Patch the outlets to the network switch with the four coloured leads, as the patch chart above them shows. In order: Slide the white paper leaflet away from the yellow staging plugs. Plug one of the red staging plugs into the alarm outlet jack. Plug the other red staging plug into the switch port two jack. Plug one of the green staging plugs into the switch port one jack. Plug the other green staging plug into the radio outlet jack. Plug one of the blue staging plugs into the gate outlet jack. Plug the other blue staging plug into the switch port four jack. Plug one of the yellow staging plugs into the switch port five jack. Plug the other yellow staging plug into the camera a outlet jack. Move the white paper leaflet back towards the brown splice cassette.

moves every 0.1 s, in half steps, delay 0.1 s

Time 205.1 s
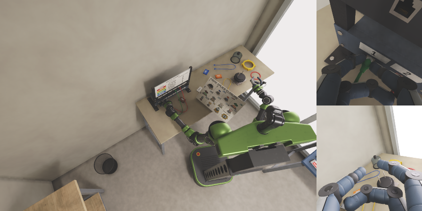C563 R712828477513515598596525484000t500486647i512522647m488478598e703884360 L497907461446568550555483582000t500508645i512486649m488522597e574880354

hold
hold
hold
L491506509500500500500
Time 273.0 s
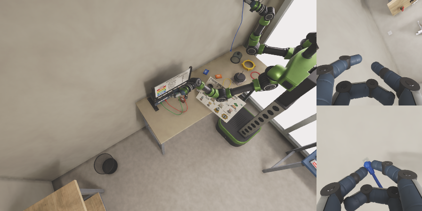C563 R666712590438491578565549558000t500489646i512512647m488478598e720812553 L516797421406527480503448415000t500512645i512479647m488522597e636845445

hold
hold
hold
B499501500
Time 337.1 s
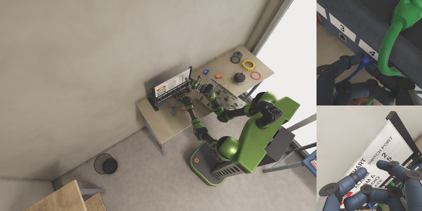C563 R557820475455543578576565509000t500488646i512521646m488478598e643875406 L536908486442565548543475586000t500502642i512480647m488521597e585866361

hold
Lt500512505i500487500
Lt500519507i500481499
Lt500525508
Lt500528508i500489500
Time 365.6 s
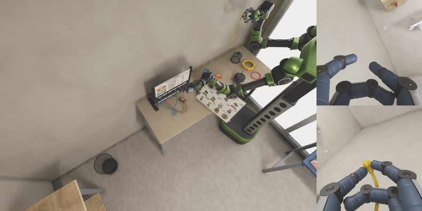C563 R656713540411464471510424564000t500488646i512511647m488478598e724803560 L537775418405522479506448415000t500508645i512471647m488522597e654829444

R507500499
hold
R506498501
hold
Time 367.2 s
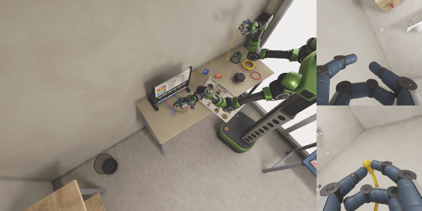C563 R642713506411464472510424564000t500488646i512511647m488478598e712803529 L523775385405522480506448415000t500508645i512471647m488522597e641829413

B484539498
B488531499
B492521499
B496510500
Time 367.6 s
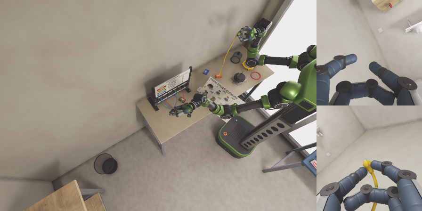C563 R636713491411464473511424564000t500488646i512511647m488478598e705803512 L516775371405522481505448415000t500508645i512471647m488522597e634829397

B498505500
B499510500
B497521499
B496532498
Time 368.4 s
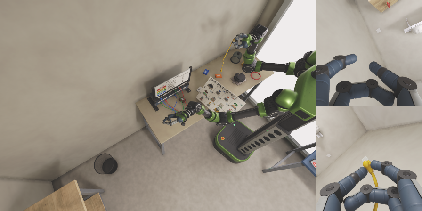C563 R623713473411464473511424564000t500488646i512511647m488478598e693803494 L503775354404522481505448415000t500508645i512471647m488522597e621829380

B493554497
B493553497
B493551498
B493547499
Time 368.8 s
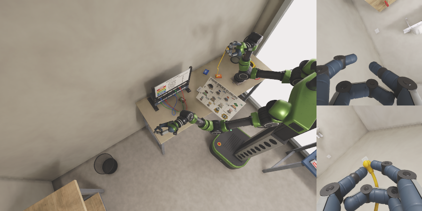C563 R610713457410464474511424564000t500488646i512511647m488478598e680803477 L488775338404522482504448415000t500508645i512471647m488522597e607829363

B494541499
B495533499
B497525499
B498515499
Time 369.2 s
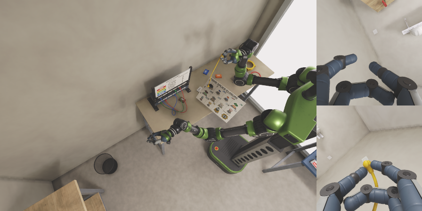C563 R599713442410465474512424564000t500488646i512511647m488478598e669803462 L477775324404523482504448414000t500508645i512471647m488522597e596829348

B500507499
B501506500
B502514500
B502525499
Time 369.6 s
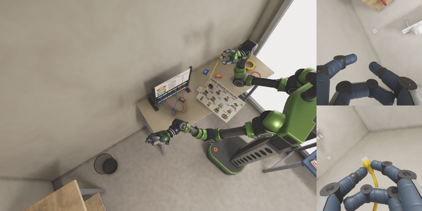C563 R598713442410464474512424564000t500488646i512511647m488478598e666803459 L476774324404522482504448415000t500508645i512471647m488522597e592829345

B504536498
B505544499
B505549499
B505552498
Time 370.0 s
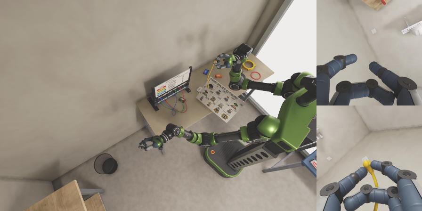C563 R588712433410464474512424564000t500488646i512511647m488478598e655803450 L465774315404522482504448415000t500508645i512471647m488522597e581829337

B506554497
B506553498
B506550498
B505546498
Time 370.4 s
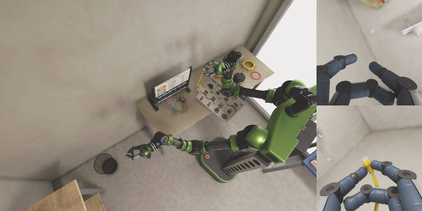C563 R568713419410464475512424564000t500488646i512511647m488478598e637803436 L445775302404522483503448415000t500508645i512471647m488522597e563829323

B505541499
B504533499
B503524499
B501513500
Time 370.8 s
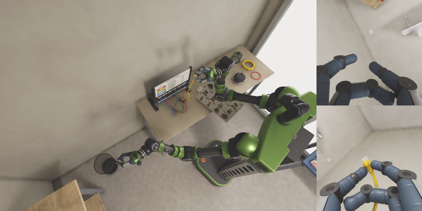C563 R554713408410465475512424564000t500488646i512511647m488478598e623803426 L430775292404523484503448414000t500508645i512471647m488522597e548829313

B501506500
B504509500
B509520499
B514532498
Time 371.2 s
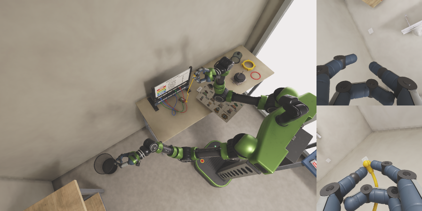C563 R552712407410464476513424564000t500488646i512511647m488478598e620803423 L427773291404522484503448415000t500508645i512471647m488522597e544829311

B519542498
B522548499
B523551499
B523550498
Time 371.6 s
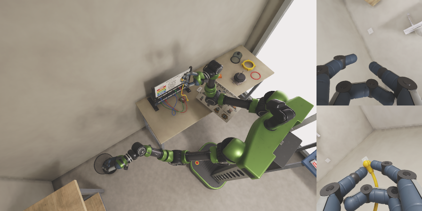C563 R530713399410465476513424564000t500488646i512511647m488478598e602803417 L405775284404523484502448415000t500508645i512471647m488522597e526829305

B521545497
B517537498
B512528499
B508517500
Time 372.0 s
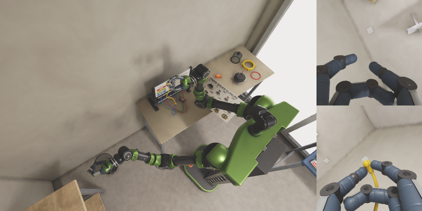C563 R512713394409465476513424564000t500488646i512511647m488478598e583803411 L387775280404523485501448414000t500508645i512471647m488522597e506829299

hold
hold
hold
hold
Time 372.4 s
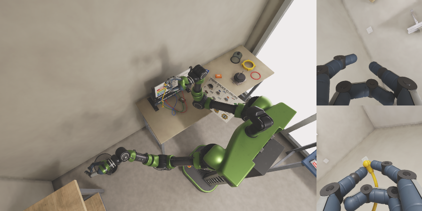C563 R509713393410464476513424564000t500488646i512511647m488478598e578803409 L384774278404522485502448415000t500508645i512471647m488522597e501829297

hold
hold
hold
hold
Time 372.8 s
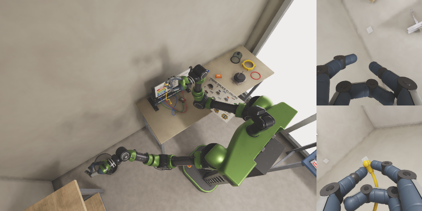C563 R509713393410464476513424564000t500488646i512511647m488478598e578803409 L383775278404522485502448415000t500508645i512471647m488522597e501829297

hold
hold
hold
hold
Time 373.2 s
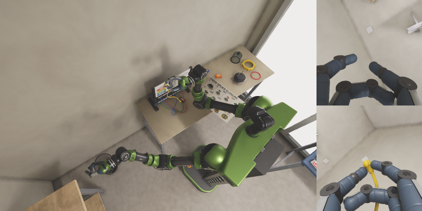C563 R509713393410464476513424564000t500488646i512511647m488478598e578803409 L384774278404522485502448415000t500508645i512471647m488522597e501829297

hold
hold
hold
hold
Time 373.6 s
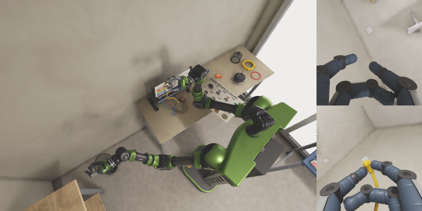C563 R509713393410464476513424564000t500488646i512511647m488478598e578803409 L383775278404522485502448415000t500508645i512471647m488522597e501829297

hold
hold
hold
hold
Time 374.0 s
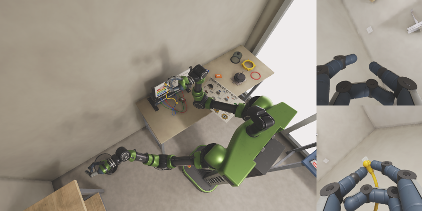C563 R509713393410464476513424564000t500488646i512511647m488478598e578803409 L384775278404522485502448415000t500508645i512471647m488522597e501829297

hold
hold
hold
hold
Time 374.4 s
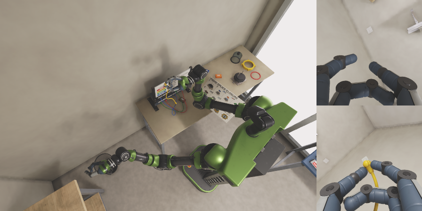C563 R509713393410464476513424564000t500488646i512511647m488478598e578803409 L383775278404522485502448415000t500508645i512471647m488522597e501829297

hold
hold
R504502502496502498500 L509500504502502501500
R500506504492506498500 L517506511
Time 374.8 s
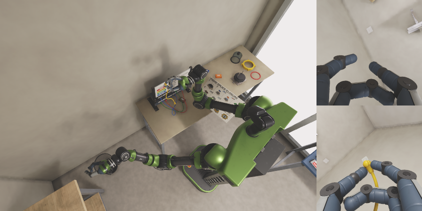C563 R509713393410464477513424564000t500488646i512511647m488478598e578803409 L383775278404522485502448415000t500508645i512471647m488522597e501829297

R497512507487512496500 L529514523506504501500
R492518512479518492500 L539522534509506500500
R487524514471522491500 L548528543512508499500
R485528517468524489500 L556534549513510500500
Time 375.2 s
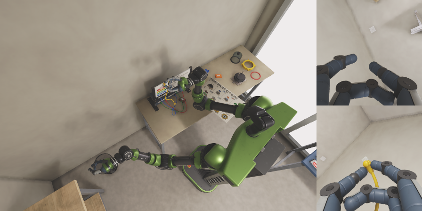C563 R507715395407466487516430570000t500488646i512511647m488478598e578806407 L388778283403523488499452412000t500508645i512471647m488522597e504832298

R482532518465526490500 L559536553513512500500
R481532520465526490500 L559536553514512498500
R481532520463526489500 L558536555515512496500
R481532520463524489500 L558538555513512495500
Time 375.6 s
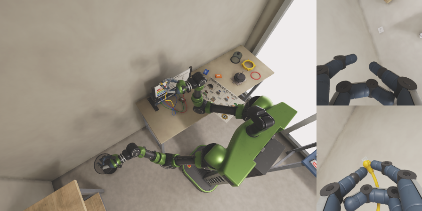C563 R503721399404472509524445580000t500488646i512511647m488478598e578811402 L398785293403524497493459409000t500508645i512471647m488522597e512840301

R481530520462524491500 L558538555513514495500
R481532520462524491500 L559538553512514494500
R481530520462524491500 L559536553512514493500
R481530520462524491500 L561536554512514493500
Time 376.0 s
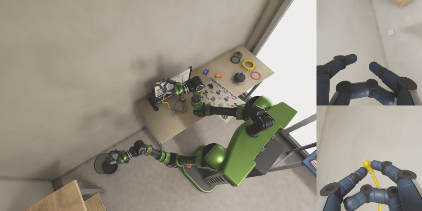C563 R499727403406482528533463587000t500488646i512511647m488478598e577814396 L408792303404527507484467407000t500508645i512471647m488522597e520846303

R481530522461526492500 L559536553512514493500
R479532521463526493500 L558536555511514492500
R481532522463526493500 L558538555511514490500
R479532521463524493500 L558538555511516490500
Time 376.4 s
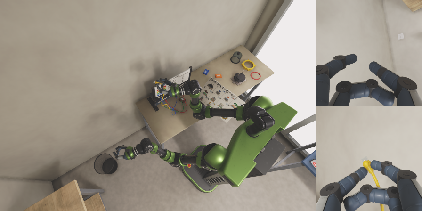C563 R495733407410494543544479587000t500488646i512511647m488478598e576815391 L416798311406530516476474406000t500508645i512471647m488522597e528851304

R481532522462526495500 L559538553510516489500
R479530521464526496500 L559536553510516489500
R479532521464528496500 L559536553509516486500
R478530523464528496500 L558536555509516486500
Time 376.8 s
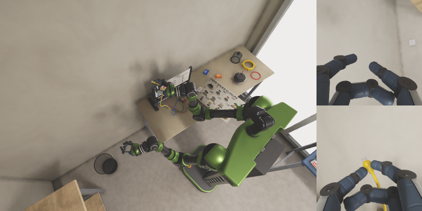C563 R490740412419511558558499581000t500488646i512511647m488478598e575815387 L428806322411535528465483408000t500508645i512471647m488522597e536855305

R477532524466528497500 L556536554507516486500
R477532524465530499500 L558538555507516486500
R476534526467530500500 L559538553507518486500
R477534524467532500500 L558538555507518486500
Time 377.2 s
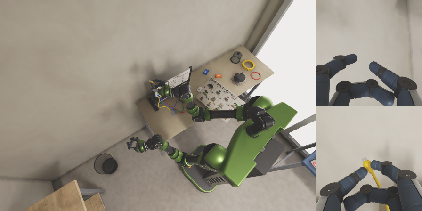C563 R485746416431526568572514568000t500488646i512511647m488478598e573813384 L437814332417541538455491411000t500508645i512471647m488522597e543858305

R476536526469532500500 L557536552505518485500
R474536525469534500500 L556536554505518485500
R474538527470534501500 L558536555503518484500
R471540528472536502500 L558536555504518482500
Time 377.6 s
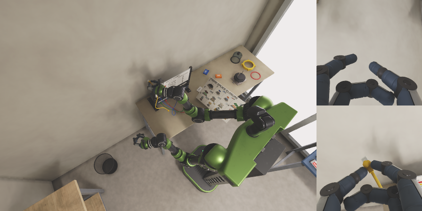C563 R481754421446541573584526548000t500488646i512511647m488478598e571809381 L447821342426547548445498417000t500508645i512471647m488522597e549860305

R472542531474536503500 L558538555504518482500
R469542532476538504500 L556538554502518481500
R468546534480540506500 L556536554502518481500
R466548534482540505500 L556536554502518481500
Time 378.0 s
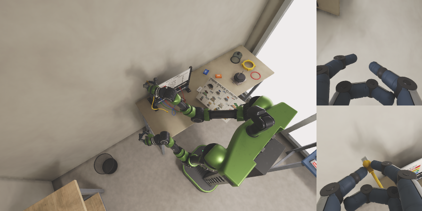C563 R475762427462552577592533523000t500488646i512511647m488478598e569805380 L457828352437554556437507423000t500508645i512471647m488522597e553861305

R468548534485536504500 L556538554501520480500
R472542531488532506500 L556536554500520482500
R480532524493524505500 L558536555498520481500
R486522515496516503500 L558536555498518481500
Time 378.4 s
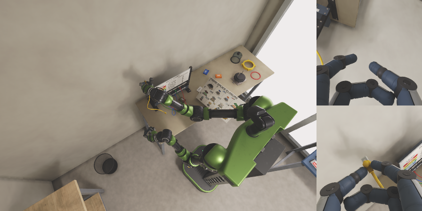C563 R469771433478558578593536499000t500488646i512511647m488478598e566797380 L467835362451560563429515431000t500508645i512471647m488522597e556861305

R497510507497508501500 L558536555499518479500
R501504503 L556538554499520479500
L555538556497520479500
L554536553494520480500
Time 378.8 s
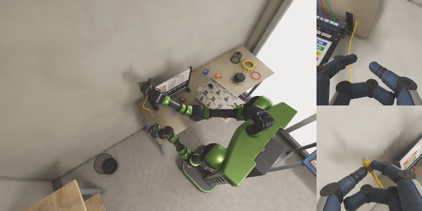C563 R467773435482559578593537493000t500488646i512511647m488478598e565794380 L477842372466566567424523439000t500508645i512471647m488522597e558861306

L551532551493518481500
L547528545495516482500
L534522534497512488500
L524514523498508490500
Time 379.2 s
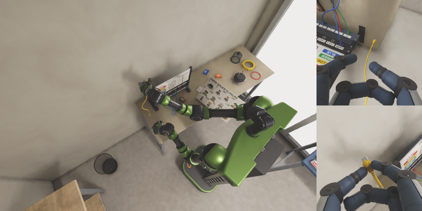C563 R467773435482559578593537493000t500488646i512511647m488478598e565794380 L486849381481571568421530446000t500508645i512471647m488522597e557861308

L514506511
hold
hold
hold
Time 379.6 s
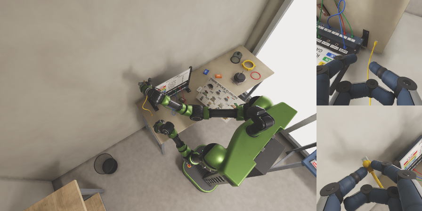C563 R467773435482559578593537493000t500488646i512511647m488478598e565794380 L488850384485572568421532448000t500508645i512471647m488522597e557861309

hold
hold
hold
hold
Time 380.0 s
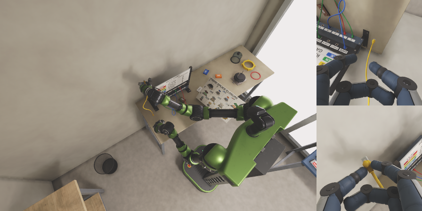C563 R467773435482559578593537493000t500488646i512511647m488478598e565794380 L488850384485572568421532448000t500508645i512471647m488522597e557861309

hold
hold
hold
hold
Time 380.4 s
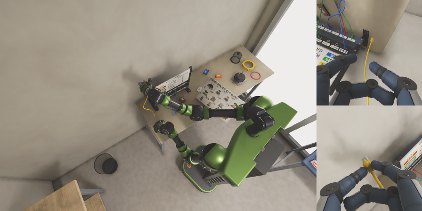C563 R467773435482559578593537493000t500488646i512511647m488478598e565794380 L488850383485572568421532448000t500508645i512471647m488522597e557861309

hold
hold
hold
hold
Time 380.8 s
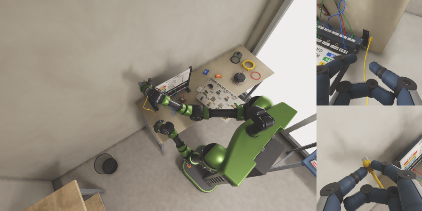C563 R467773435482559578593537493000t500488646i512511647m488478598e565794380 L488850384485572568421532448000t500508645i512471647m488522597e557861309

hold
hold
hold
hold
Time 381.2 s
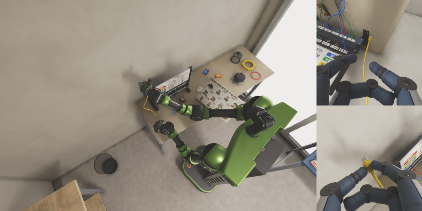C563 R467773435482559578593537493000t500488646i512511647m488478598e565794380 L488850383485572568421532448000t500508645i512471647m488522597e557861309

hold
hold
hold
hold
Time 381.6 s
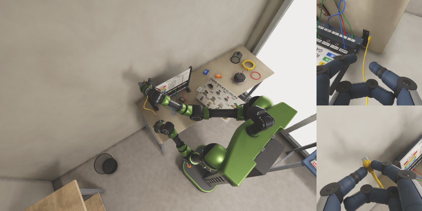C563 R467773435482559578593537493000t500488646i512511647m488478598e565794380 L488850383485572568421532448000t500508645i512471647m488522597e557861309

hold
hold
hold
hold
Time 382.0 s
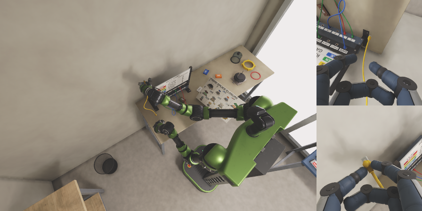C563 R467773435482559578593537493000t500488646i512511647m488478598e565794380 L488850383485572568421532448000t500508645i512471647m488522597e557861309

hold
hold
hold
hold
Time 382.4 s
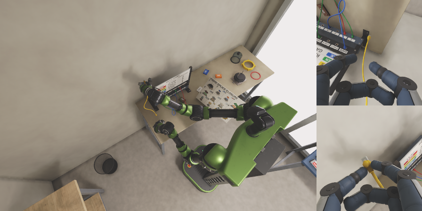C563 R467773435482559578593537493000t500488646i512511647m488478598e565794380 L488850383485572568421532448000t500508645i512471647m488522597e557861309

hold
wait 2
L502508505
L500518513501498498500
L498538528503494495500
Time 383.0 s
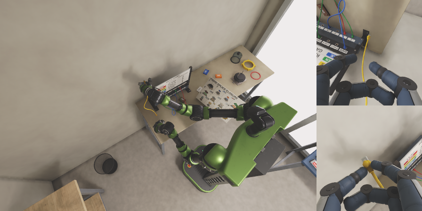C563 R467773435482559578593537493000t500488646i512511647m488478598e565794380 L488850384485572568421532448000t500508645i512471647m488522597e557861309

L496552540503490493500
L496564549504488491500
L494568553504488491500
L494570555506488492500
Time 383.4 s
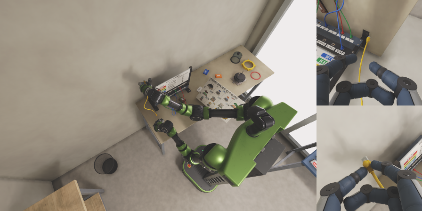C563 R467773435482559578593537493000t500488646i512511647m488478598e565794380 L487859390485571568425536445000t500508645i512471647m488522597e558861310

L492570554505488494500
L492570554505488494500
L493568556503486493500
L491566556505486494500
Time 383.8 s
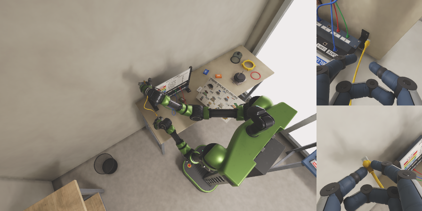C563 R467773435482559578593537493000t500488646i512511647m488478598e565794380 L485872400483570569431542441000t500508645i512471647m488522597e558861312

L491560556504488495500
L493546543504492497500
L494530530502494496500
L499514515501496498500
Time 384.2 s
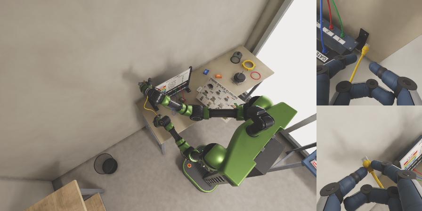C563 R467773435482560578593537493000t500488646i512511647m488478598e565794380 L482883410480569570437546437000t500508645i512471647m488522597e556859316

hold
hold
L503498499
hold
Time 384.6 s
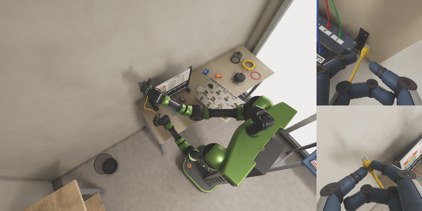C563 R467773435482559578593537493000t500488646i512511647m488478598e565794380 L482885412480569569439546436000t500508645i512471647m488522597e555859317

hold
hold
hold
L502498501
